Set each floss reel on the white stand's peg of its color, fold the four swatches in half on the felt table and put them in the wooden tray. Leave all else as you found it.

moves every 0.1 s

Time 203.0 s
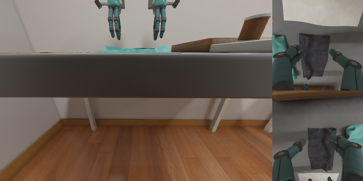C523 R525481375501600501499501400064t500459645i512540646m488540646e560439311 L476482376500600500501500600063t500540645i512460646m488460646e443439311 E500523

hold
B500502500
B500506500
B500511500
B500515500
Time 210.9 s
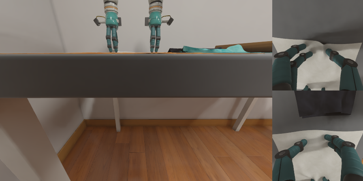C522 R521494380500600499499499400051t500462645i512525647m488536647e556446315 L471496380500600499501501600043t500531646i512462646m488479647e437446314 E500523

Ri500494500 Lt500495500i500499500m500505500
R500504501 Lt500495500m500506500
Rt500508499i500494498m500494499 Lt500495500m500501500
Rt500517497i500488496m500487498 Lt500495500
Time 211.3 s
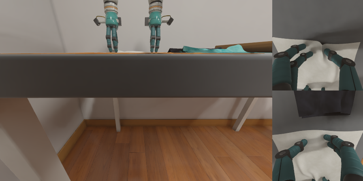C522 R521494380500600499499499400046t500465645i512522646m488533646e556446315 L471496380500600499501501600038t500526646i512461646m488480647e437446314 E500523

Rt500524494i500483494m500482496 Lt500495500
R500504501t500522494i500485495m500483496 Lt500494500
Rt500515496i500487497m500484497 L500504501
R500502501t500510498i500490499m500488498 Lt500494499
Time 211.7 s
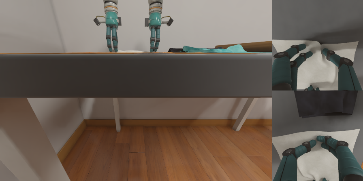C522 R521495380500600499499499400003t500489639i512504641m488515643e556447315 L471496380500600499501501600035t500522646i512461646m488479647e438446314 E500523

Rt500491506i500508506m500504504 L500500500500500500500t500494499
R500500500t500493506i500506505m500503504 Lt500494499
Rt500495505i500503504m500502504 L500501501t500495500
R500502500t500500503i500499502m500499502 Lt500496500
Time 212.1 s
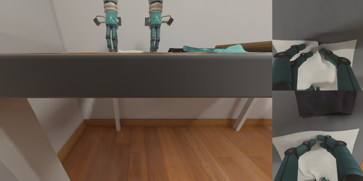C522 R521494380500600499499499400007t500486644i512507646m488514646e556446315 L470496380500600499501501600027t500515645i512461646m488480647e437446314 E500523

Rt500501501i500498501m500498501 Lt500496500
Rt500503501i500496501m500496501 Lt500496500
Rt500504500i500495500 Lt500496500
Rt500504500i500495500m500495500 Lt500496500
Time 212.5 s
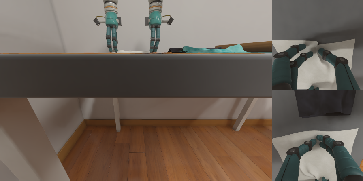C522 R521494380500600499499499400002t500489645i512505647m488512647e556446315 L470496380500600499501501600022t500510645i512461646m488480647e437446314 E500523

R500504501t500505500i500497499m500494499 Lt500496500
R500503502t500504500i500499499m500494499 L500502501t500496500
Rt500504500m500494499 Lt500496500
R500502501t500505500m500495500 L500503500t500495500
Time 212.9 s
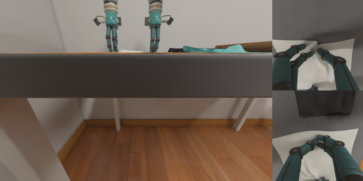C522 R521494380500600499499499400000t500494645i512505647m488505646e556446315 L470496381500600500501500600019t500507646i512461646m488481647e438446314 E500523

R500502501i500499500m500496500 Lt500495500
Rt500504500m500495500 Lt500496498i500504500m500505499
Rt500507496i500493497m500494497 Lt500488493i500511499m500512496
Rt500515492i500486494m500487494 Lt500499500i500505500m500506500
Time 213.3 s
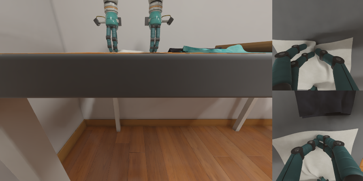C522 R521494380500600499499499400000t500497645i512504647m488504647e556446315 L471496380500600499501501600007t500500643i512465646m488486645e437446314 E500523

Rt500521487i500481491m500482491 Lt500503502i500505501m500503501
Li500505501m500503501
R500502501i500484492 Lt500503501i500505500m500505500
Rt500518489 Li500506500m500506500
R500503501 L500502502
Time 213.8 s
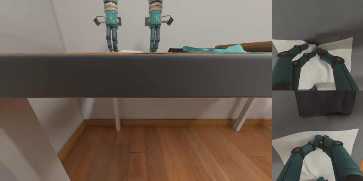C522 R521494380500600499499499400000t500499644i512502646m488502646e556446315 L471496380500600499501501600008t500504645i512469647m488488647e437446314 E500523

Li500505499m500501499
Li500506500m500501499
hold
Li500505500
Li500506500
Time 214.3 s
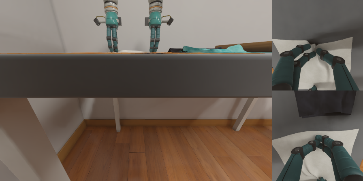C522 R521494380500600499499499400000t500499644i512502646m488502646e556446315 L471496380500600499501501600006t500504645i512474647m488489647e438446314 E500523

hold
Li500506499
Lt500493497i500507498m500506498
Lt500486492i500513496m500512495
Lt500480488i500516494m500517492
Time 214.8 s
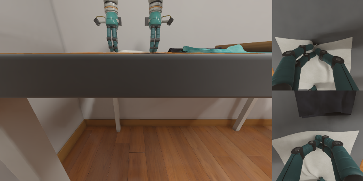C522 R521494380500600499499499400000t500499644i512502646m488502646e556446315 L471496380500600499501501600000t500499643i512483645m488490647e438446314 E500523

Lm500518492
Lt500486492i500509497
hold
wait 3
R500498501t500516490i500487493m500486493
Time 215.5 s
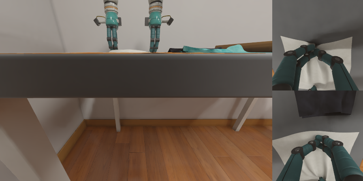C522 R521494380500600499499499400000t500499644i512502646m488502646e556446315 L471496380500600499501501600000t500497642i512485644m488490646e438446314 E500523

R500494501t500500497i500502498m500501498
R500490501t500475502i500525501m500518501
R500490500t500463502i500530501m500532501
R499494500t500466502i500533501
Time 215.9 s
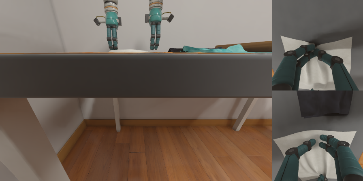C522 R521491380500600499499499400009t500486645i512514646m488511646e555445315 L471496380500600499501501600000t500497642i512485644m488490646e438446314 E500523

Rm500523500
Rt500492499
hold
hold
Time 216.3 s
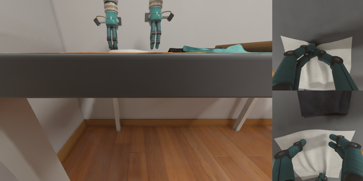C522 R521490380500600499499499400063t500459646i512540647m488538647e554444315 L471496380500600499501501600000t500497642i512485644m488490646e438446314 E500523

hold
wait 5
L499499500
L499496500
L500492500
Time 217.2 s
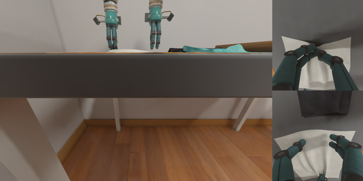C522 R521491380500600499499499400064t500459645i512540647m488539647e554444315 L470495380500600499501501600000t500497642i512486644m488491646e438445314 E500523

L501489500t500486491m500517492
L500487500t500488493i500508497m500513494
L500486500
L500487500
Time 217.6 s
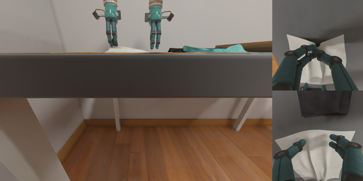C522 R521490380500600499499499400064t500459645i512540647m488539647e554444315 L471490380500600499501501600000t500494641i512487644m488495645e439443314 E500523

L500488500m500513494
L500490500
L500493500
L500497500t500488492
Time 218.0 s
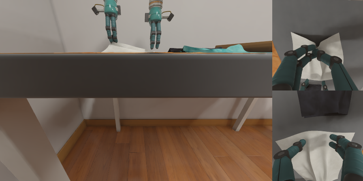C522 R521490380500600499499499400064t500459645i512540647m488539647e554444315 L471485380500600499501501600000t500494641i512487644m488495645e442441313 E500523

hold
hold
hold
R499500502
R498501503500499500500
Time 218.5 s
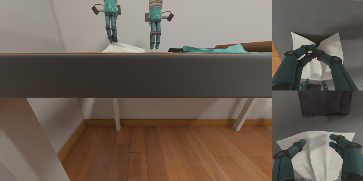C522 R521491380500600499500499400064t500459645i512540647m488539647e553445315 L471485380500600499501501600000t500494641i512487644m488495645e442441313 E500523

R496502504
R495503505500499500500
R495505505500498500500
R497506504
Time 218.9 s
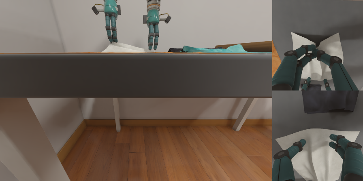C522 R519492382500600499502499400064t500459645i512540647m488539647e546446314 L470485380500600499501501600000t500494641i512487644m488495645e442441313 E500523

R499506502501499500500
R500505501
hold
hold
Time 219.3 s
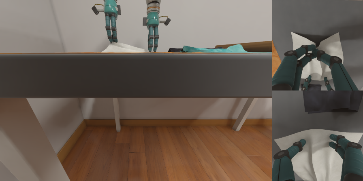C522 R519494382500600499502499400064t500459645i512540647m488539647e547447314 L471485380500600499501501600000t500494641i512487644m488495645e442441313 E500523

hold
hold
R500501500
R500502500
R500503500
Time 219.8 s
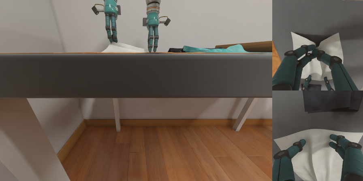C522 R519494382500600500503500400064t500459645i512540647m488539647e547447314 L471485380500600499501501600000t500494641i512487644m488495645e442441313 E500523

R500504500m500501500
R500504500
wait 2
Rm500502500
Rt500501500
Rm500503500
hold
Rm500503501
hold
Ri500501501m500503501
hold
Rt500505500i500495500m500496500
Rm500495500
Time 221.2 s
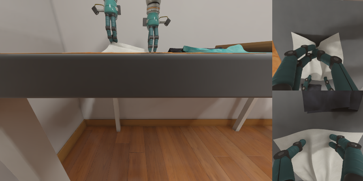C522 R519494382500600499502499400063t500459645i512539647m488538647e547447315 L471485380500600499501501600000t500494641i512487644m488495645e442441313 E500523

Rt500505500i500495500m500495500
Rt500505500i500495500m500495500
Rt500505500i500495500
Rt500505500i500495500m500499500
Rt500505500i500495500
Rt500505500i500495500
Rt500505500
Rt500505500i500499500
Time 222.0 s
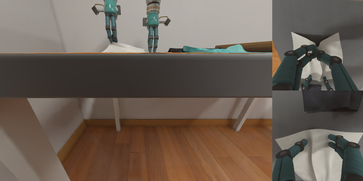C522 R519494382500600500502500400056t500464646i512537647m488537647e548447315 L471485380500600499501501600000t500494641i512487644m488495645e442441313 E500523

Rt500505500
R500503501t500501500
Rt500509498i500493499m500493499
R500504500t500517496i500486498m500487498
Rt500524493i500481496m500482497
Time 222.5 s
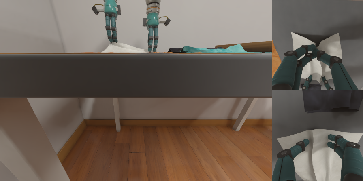C522 R519494382500600500503500400045t500472644i512534646m488532646e547447315 L471485380500600499501501600000t500494641i512487644m488495645e442441313 E500523

Rt500520494i500481496m500483497
Rt500514496i500483497m500486497
R500502501t500509498i500488498m500487498
R500502500t500507499i500490499m500489498
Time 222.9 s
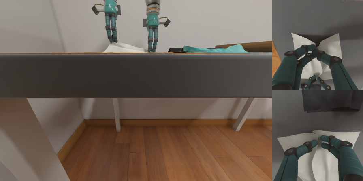C522 R519495382500600499503499400004t500493638i512513642m488515643e547448315 L471485380500600499501501600000t500494641i512487644m488495645e442441313 E500523

R500502500t500506499i500492499m500491499
Rt500506499i500493499m500492499
Rt500506499i500493499m500493499
Rt500506499i500493499m500494499
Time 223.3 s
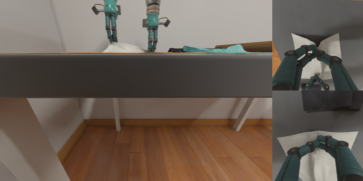C522 R519495382500600500502500400000t500499638i512506642m488507642e548448315 L471485380500600499501501600000t500494641i512487644m488495645e442441313 E500523

R500502501t500506498i500493498m500493498
Rt500507498i500492498m500493498
Rt500507497
R500497501t500502499i500496499m500497499
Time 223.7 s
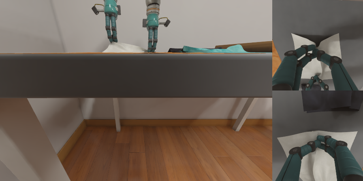C522 R519495382500600500502500400000t500500639i512506643m488506643e548448315 L471485380500600499501501600000t500494641i512487644m488495645e442441313 E500523

R500492501t500482505i500514503m500514503
R500489500t500461507i500529504m500534504
R500490499t500456505i500536503m500540503
R500493498t500467501i500531501
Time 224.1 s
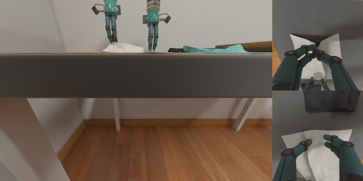C522 R519491382500600500502500400046t500468646i512529647m488533647e546446314 L470485380500600499501501600000t500494641i512487644m488495645e442441313 E500523

R500494498t500479498
R500494499t500492499i500509499
Rt500498500
hold
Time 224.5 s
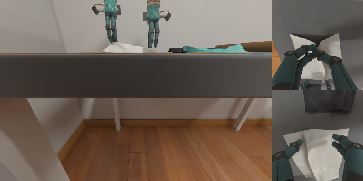C522 R519489382500600500503500400081t500450645i512548647m488548647e546445314 L470485380500600499501501600000t500494641i512487644m488495645e442441313 E500523

hold
Rt500501500
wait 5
R499499501501500500500t500508500i500491500m500492500
R499498503502500500500t500512500i500488500m500488500
R499496504503500500500i500488500m500488500
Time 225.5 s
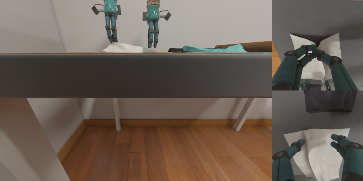C522 R519489382500600501503501400072t500455645i512544647m488544647e546444314 L471485380500600499501501600000t500494641i512487644m488495645e442441313 E500523

R498496505504499500500t500511500i500488500m500488500
R497495506504499500500t500502500i500498500m500498500
R498496507504500500500t500510499i500493499m500493499
R498498507505500500500t500505500i500496500m500496500
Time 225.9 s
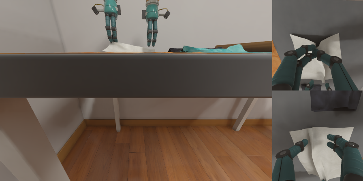C522 R518487385500600507503507400050t500466645i512533646m488533646e546443314 L470485380500600499501501600000t500494641i512487644m488495645e442441313 E500523

R499501507505500500500t500507499i500493499m500493499
R499504506504500500500t500500501i500499500m500499500
R499506505503500501500
R500507504
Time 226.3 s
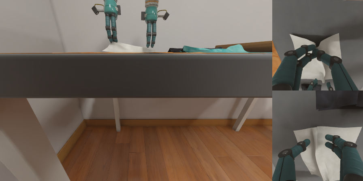C522 R517488388500599513503513401041t500470645i512528646m488529646e549444314 L470485380500600499501501600000t500494641i512487644m488495645e442441313 E500523

R500508503501500500500
R500509501
R500508500
R501506500
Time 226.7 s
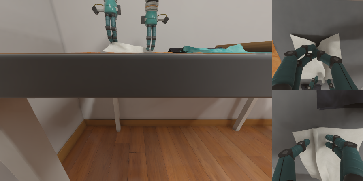C522 R517492388500599514503514401042t500470646i512529646m488529646e551445314 L471485380500600499501501600000t500494641i512487644m488495645e442441313 E500523

R500505500
R500503500
hold
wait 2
R500501500
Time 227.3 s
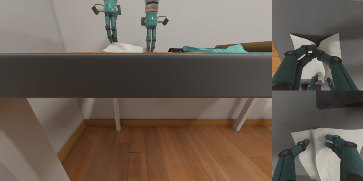C522 R517493388500599514503514401042t500470646i512529646m488529646e551446315 L471485380500600499501501600000t500494641i512487644m488495645e442441313 E500523

hold
R500501500
R500501500
Rm500500501
R500502500
hold
R500502501
hold
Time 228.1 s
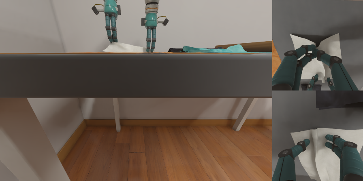C522 R517493388499599514503514401042t500470646i512529646m488528646e551446315 L471485380500600499501501600000t500494641i512487644m488495645e442441313 E500523

hold
Rt500505500i500497501m500496501
Ri500496500m500495500
R500501501t500506500i500495500m500495500
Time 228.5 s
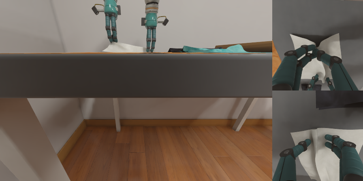C522 R517493388499599513503513401036t500474646i512526647m488527647e551446315 L471485380500600499501501600000t500494641i512487644m488495645e442441313 E500523

Rt500506500i500495500m500494500
Rt500506500i500495500m500494500
Rt500506500i500495500m500494500
Rt500506500i500495500m500494500
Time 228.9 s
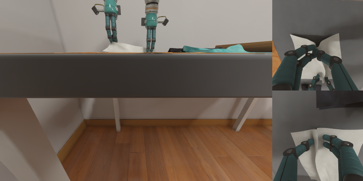C522 R517493388500599514503514401023t500481646i512521646m488522647e551446315 L471485380500600499501501600000t500494641i512487644m488495645e442441313 E500523

Rt500506500i500495500m500494500
R500501500t500506500i500495500m500494500
Rt500506500i500495500m500494500
Rt500506499i500495500m500494499
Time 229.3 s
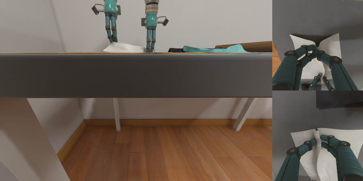C522 R517493388500599514503514401010t500488646i512515647m488515647e551446315 L471485380500600499501501600000t500494641i512487644m488495645e442441313 E500523

Rt500506499i500495500m500494499
Rt500505500i500495500m500494500
R500501500t500504500i500495500m500495500
Rt500504500i500495500m500495500
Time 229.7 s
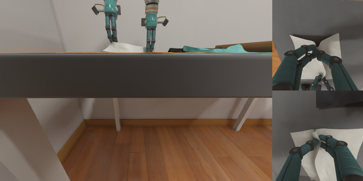C522 R517494388500599514503514401000t500493646i512511647m488510647e551446315 L471485380500600499501501600000t500494641i512487644m488495645e442441313 E500523

R500502501t500505500i500494500m500494500
R500502501t500506499i500494499m500493499
R500502501t500501499i500498499m500492499
R500502501t500508496i500493497m500493497
Rt500516492i500487495m500487494
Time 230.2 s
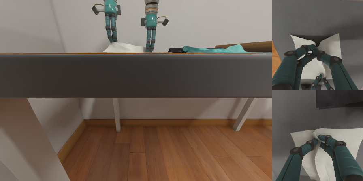C522 R517493388500599514503514401000t500493647i512509647m488508648e551446315 L471485380500600499501501600000t500494641i512487644m488495645e442441313 E500523

R500501501t500523488i500482492m500482491
Rt500523487i500482491m500481490
hold
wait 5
R501499500 L500498501501500500500
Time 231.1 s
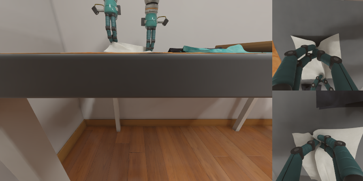C522 R517493388500599514503514401000t500496646i512507647m488508648e551446315 L471485380500600499501501600000t500494641i512487644m488495645e442441313 E500523

R501496500501500500500 L500497502502500500500
R500493501502500500500 L500494502503500500500
R499490501503500500500 L500493502504500500500
R500487500504501500500 L500490503505500500500
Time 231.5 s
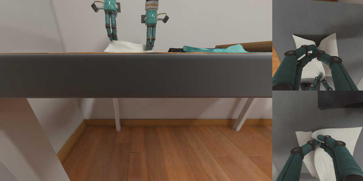C522 R517490389500599517503517402000t500496646i512507647m488508647e553444314 L470483381500600505500495600000t500494641i512487644m488495645e439439313 E500523

R501485500504501500500 L500489504506500500500
R500482501505500500500 L501487506507500500500
R500481502505500500500 L499487507508500500500
R500480502505501500500 L499486508508500500500
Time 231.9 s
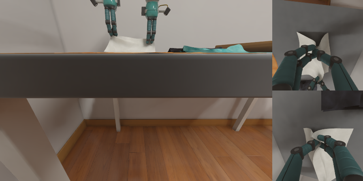C522 R517482389500597524502524403000t500496646i512507647m488508647e556440314 L470477384500599515501485599000t500494641i512487644m488496645e436436312 E500523

R501479503506501501500 L500486508508499500500
R501480504506500501500 L500486508509499500500
R501480504506500500500 L500486508509500500500m500513494
R501480504506501500500 L499486508509500499500
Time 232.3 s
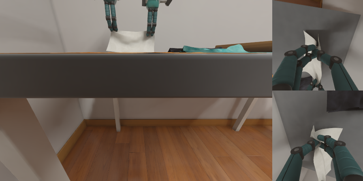C522 R518473391500594533501533406000t500496646i512507647m488508647e559436312 L470471388500596528500472596000t500494641i512487644m488496645e433433310 E500523

R501481504505501500500 L500487508508500499500
R501483505505500500500 L500489508507500500500
R501485505504500500500 L500490507507500500500
R502488504504501500500 L499492506506500500500
